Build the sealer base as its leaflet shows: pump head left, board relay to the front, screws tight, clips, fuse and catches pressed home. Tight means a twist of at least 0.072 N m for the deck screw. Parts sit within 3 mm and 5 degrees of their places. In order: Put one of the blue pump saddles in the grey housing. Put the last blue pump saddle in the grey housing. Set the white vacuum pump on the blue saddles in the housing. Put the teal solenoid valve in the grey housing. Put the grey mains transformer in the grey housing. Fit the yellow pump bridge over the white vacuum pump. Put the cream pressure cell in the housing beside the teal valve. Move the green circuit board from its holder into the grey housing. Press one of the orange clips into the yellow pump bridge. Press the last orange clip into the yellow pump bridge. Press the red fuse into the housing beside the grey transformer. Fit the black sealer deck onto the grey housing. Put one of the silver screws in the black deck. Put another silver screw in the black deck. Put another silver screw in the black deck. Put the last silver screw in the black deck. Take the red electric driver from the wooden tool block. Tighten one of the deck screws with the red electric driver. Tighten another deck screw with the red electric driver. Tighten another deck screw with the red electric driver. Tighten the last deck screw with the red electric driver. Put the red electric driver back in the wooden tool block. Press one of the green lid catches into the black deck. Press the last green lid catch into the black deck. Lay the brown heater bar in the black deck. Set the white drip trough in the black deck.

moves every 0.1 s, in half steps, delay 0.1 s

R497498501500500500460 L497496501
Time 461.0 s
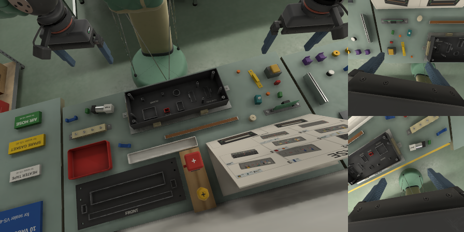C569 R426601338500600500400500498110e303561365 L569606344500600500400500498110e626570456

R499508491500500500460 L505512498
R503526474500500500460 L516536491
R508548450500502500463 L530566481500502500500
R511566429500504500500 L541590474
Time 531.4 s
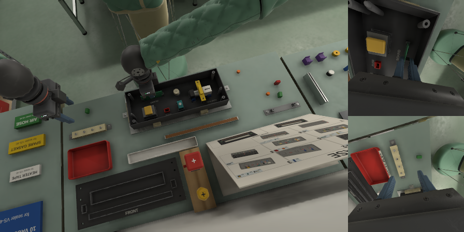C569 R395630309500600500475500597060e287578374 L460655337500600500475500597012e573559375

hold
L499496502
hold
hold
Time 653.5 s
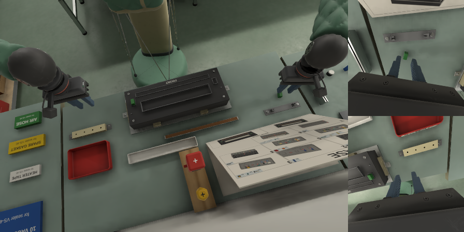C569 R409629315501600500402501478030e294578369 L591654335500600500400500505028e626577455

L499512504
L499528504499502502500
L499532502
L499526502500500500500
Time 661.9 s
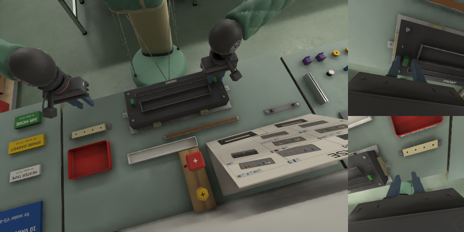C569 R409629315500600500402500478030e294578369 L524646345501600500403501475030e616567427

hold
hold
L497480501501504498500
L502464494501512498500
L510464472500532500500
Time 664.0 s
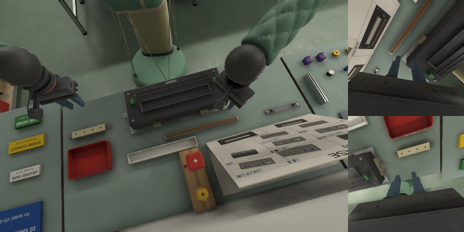C569 R403626313500600500402500478030e288577373 L531639317501600500436500577030e609563413

R438488488 L469516480499550502500e471506456
R469490493499500502500 L484514490499528502500e481508470
L494504498500510500500
hold
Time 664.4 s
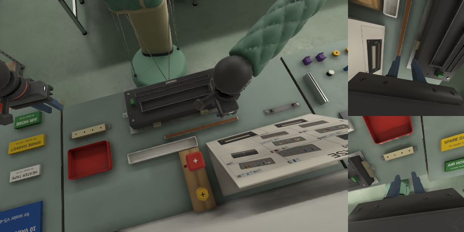C569 R386623309500600500402500479030e281576379 L523642312500600500474500597030e605563407

hold
L484504490
L466516477
L448534462498500499500
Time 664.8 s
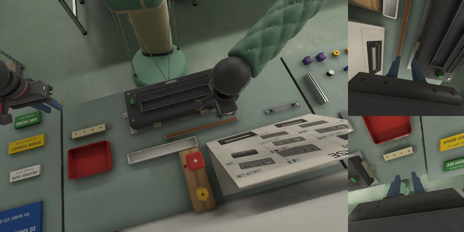C569 R386623309500600500402500479030e281576380 L522642311500600500475500597030e604564405

L442550456e445518427
L453564466e449520435
L473570482
L489558496
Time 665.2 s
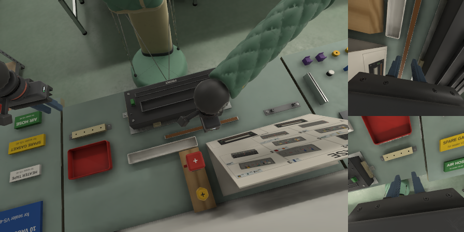C569 R386623309500600500402500479030e281576379 L511653302500600500475500597030e595566393

L497540501
L499516502
hold
hold
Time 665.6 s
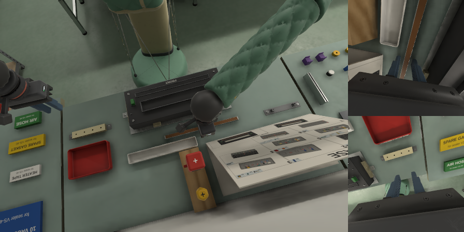C569 R386623309500600500402500479030e281576380 L510662302500600500475500597030e593570391

hold
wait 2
L501498503
L503498503
hold
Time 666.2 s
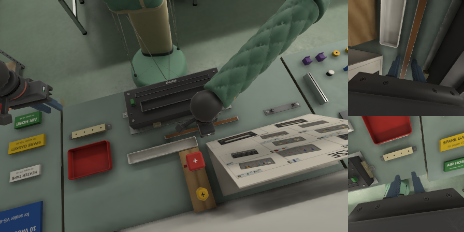C569 R386623309500600500402500479030e281576380 L510663302500600499475501597030e593570391

L499496502
hold
hold
L499496502500500500470
hold
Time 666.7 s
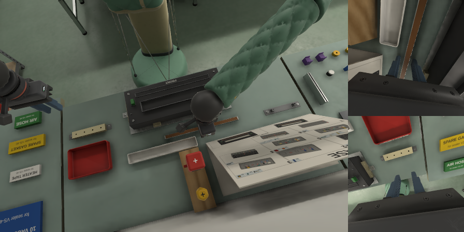C569 R386623309500600500402500479030e281576380 L510663302500600500475501597030e593570391

hold
hold
L499486502
L499468502
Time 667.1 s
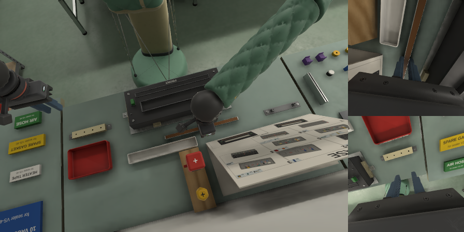C569 R386623309500600500402500479030e281576380 L510663302500600500475500597013e593570391

L499444515e501478504
L499422538e512470519
L499412561e521470531
L499418585e531478543
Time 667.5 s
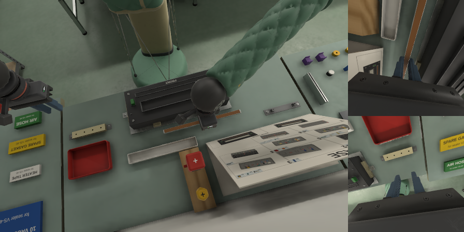C569 R386623309500600500402500479030e281576380 L510653305500600499475501597013e596566395

L482438596e522482533
L455460594502500501500e506486513
L428480582e486490484
L408492577e474490467
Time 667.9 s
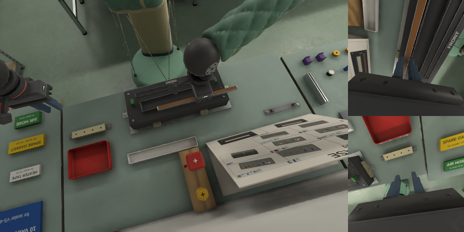C569 R386623309500600500402500479030e281576380 L504639326500600499475501597013e602561403

L401496573e463490455
L402496571e458490451
R499496504 L424506558e459498453
L461526531e476512468
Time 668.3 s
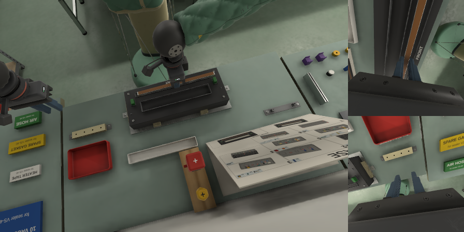C569 R386623309500600500402500479030e281576379 L485639340500600499475501597013e596558397

L493530508e491516484
L502516501
hold
hold
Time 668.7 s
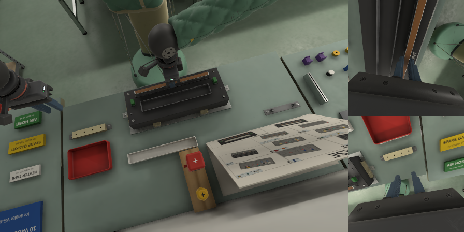C569 R386623309500600500402500479030e281576380 L482644342500600500475500597013e594559394

hold
hold
L499504502
L499510502
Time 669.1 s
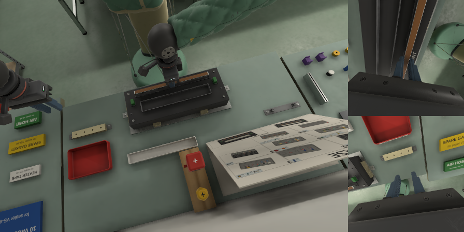C569 R385623309500600500402500479030e281576380 L482644342500600500475500597013e594559394

L501514503
L501512503
L499506502
hold
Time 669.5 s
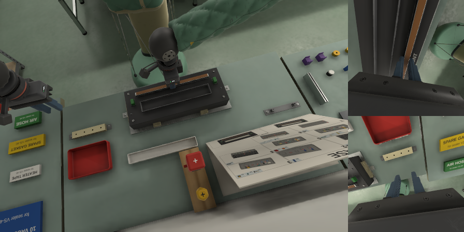C569 R386623309500600500402500479030e281576380 L482647342500600500475500597013e594560393

hold
hold
L499500502500500500531
L499498502
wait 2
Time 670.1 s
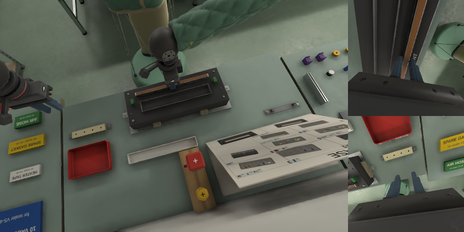C569 R385623309500600500402500479030e281576380 L482647342500600500475500597030e594560393

hold
hold
hold
L500480494
L501466479
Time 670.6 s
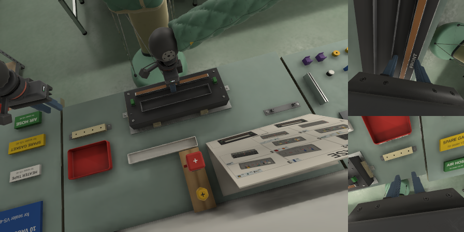C569 R385623309500600500402500479030e281576380 L482647342500600500475500597044e594560393

L503466444
L506478408e466498464
L507488388e455500454
L506492379500500500500e452502451
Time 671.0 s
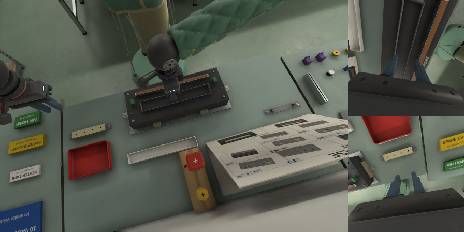C569 R385623309500600500402500479030e281576380 L483641328500600500475500597044e591559391

L506494377e450508450
L507494388e446512449
L506494408e452514455
L504494437e464514466
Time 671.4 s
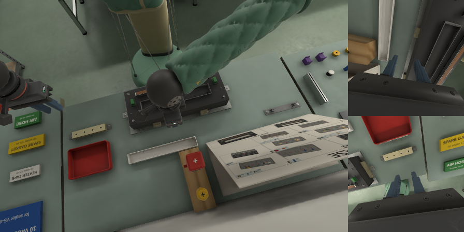C569 R385623309500600500402500479030e281576380 L485640302500600501475499597044e582559382

L503496469e478510479
hold
hold
hold
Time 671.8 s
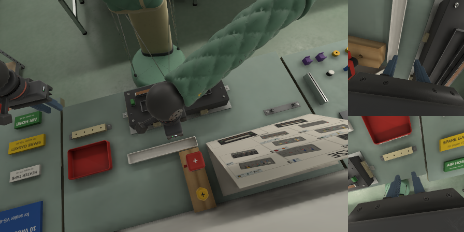C569 R385623309500600500402500479030e281576380 L485640296500600500475500597044e578559379

L486508484500500500510
L472520466
L456536446
L447548434e417534436
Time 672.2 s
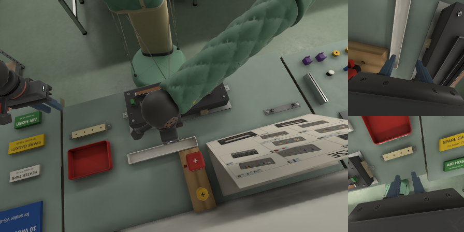C569 R385623309500600500402500479030e281576380 L481643291500600500475500597054e574561375

L456562446e428540446
L470568466e445548459
L488558487e468542476
L499538497
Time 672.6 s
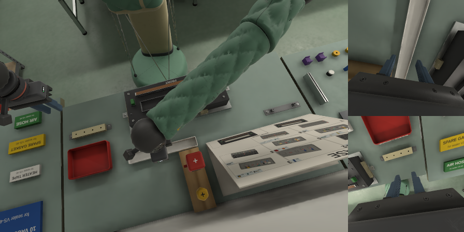C569 R385623309500600500402500479030e281576380 L472657280500600501475499597054e562567366

L502520501
hold
hold
hold
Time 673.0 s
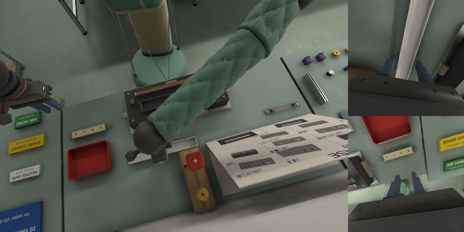C569 R385623309500600500402500479030e281576380 L472661280500600500475500597054e561570365

L501496503500500500460
L501496503500500500460
L501496503500500500460
L501498503500500500463
L501494503
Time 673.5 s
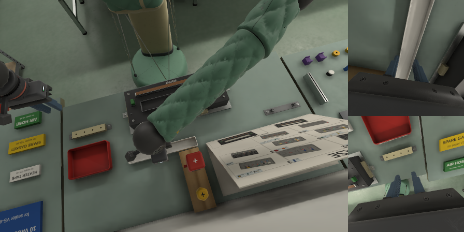C569 R385623309500600500402500479030e281576380 L472661280500600500475500597037e561570364

L501476503
L504456508
L509432533e518474515
L520420563e535462527
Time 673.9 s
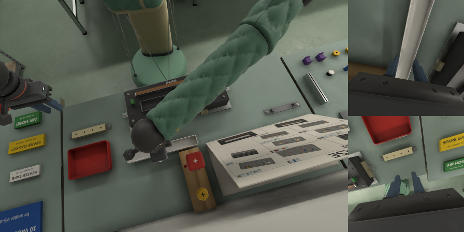C569 R385623309500600500402500479030e281576380 L473656281500600500475500597037e562569365

L529428591e553468541
L533446610e561478548
L535460621e566484554
L536468624e568490559
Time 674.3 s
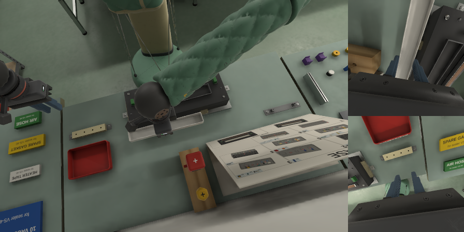C569 R385623309500600500402500479030e280576380 L478642301500600499475501597037e574560375

L535476621e562496557
L530484611502500501500e554500551
L522500580
L512518545
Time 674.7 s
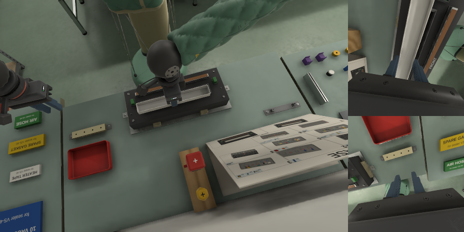C569 R385623309500600500402500479030e281576380 L484638322500600499475501597037e589557389

L504518518
hold
hold
hold
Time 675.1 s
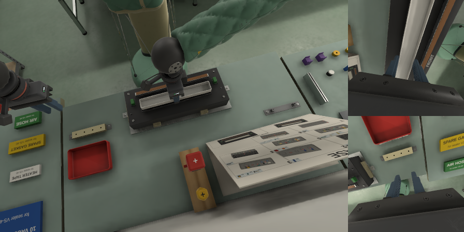C569 R386623309500600500402500479030e281576380 L486641328500600500475500597037e592559392

hold
hold
L499504502498500499500
L497510501
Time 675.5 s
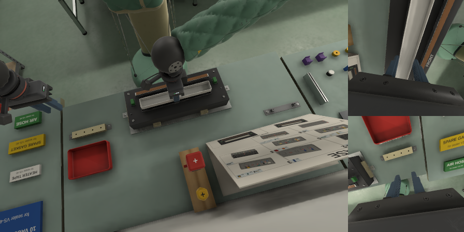C569 R386623309500600500402500479030e281576380 L486641328500600500475500597037e592558392

L497512501
L499512502
L499512502
L499512502
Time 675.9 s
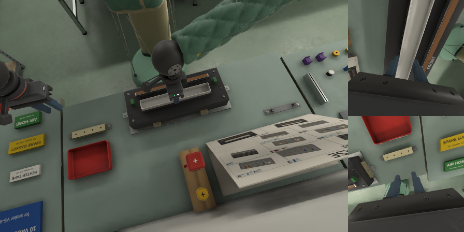C569 R385623309500600500402500479030e281576380 L486644328500600499475500597037e592560391

hold
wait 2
L499498502500500500512
hold
L499498502498500499500
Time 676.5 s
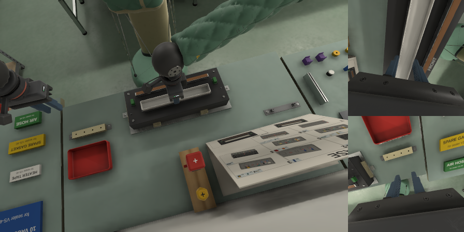C569 R385623309500600500402500479030e281576380 L486645328500600500475500597037e591561391

hold
hold
hold
hold
L507474505e499490502
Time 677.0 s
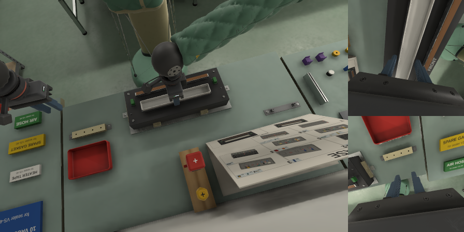C569 R385623309500600500402500479030e281576380 L485645328501600499475501597049e591561391

L516450510e508482513
L547428523e530482541
L578418537502500501500e555486571
L597416544e564494587
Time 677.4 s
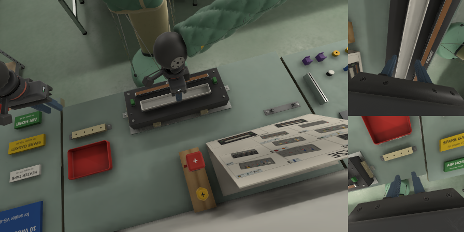C569 R385623309500600500402500479030e281576380 L490637330501600499475501597049e596557397

L599420544502500501500e560500588
L582436538
L556454527
L531472513
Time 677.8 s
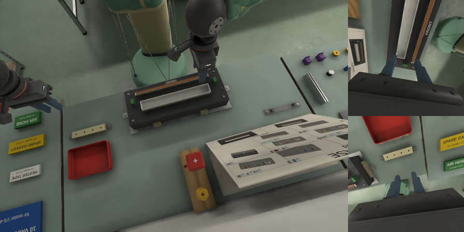C569 R386623310500600500402500479030e281576380 L508622338499600499475500597049e609556416

hold
hold
hold
hold
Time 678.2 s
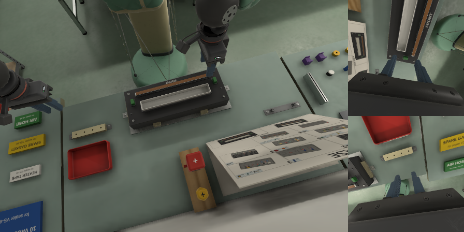C569 R386623309500600500402500479030e281576380 L513618340500600500475500597049e611557420

hold
hold
L497496503
hold
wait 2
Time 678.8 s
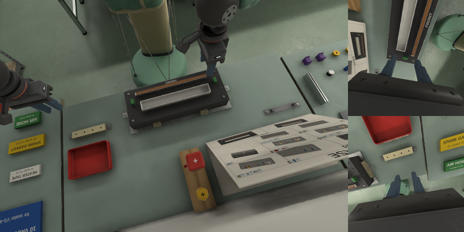C569 R386623309500600500402500479030e281576380 L513618340500600500475500597049e611557420

hold
hold
hold
hold
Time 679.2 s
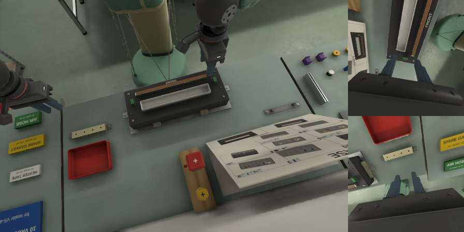C569 R386623309500600500402500479030e281576380 L513618340500600500475500597049e611557420

hold
hold
hold
hold
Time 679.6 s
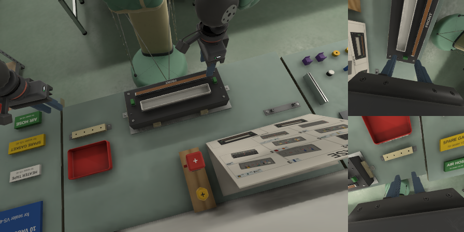C569 R386623309500600500402500479030e281576380 L513618340500600500475500597049e611557420

done
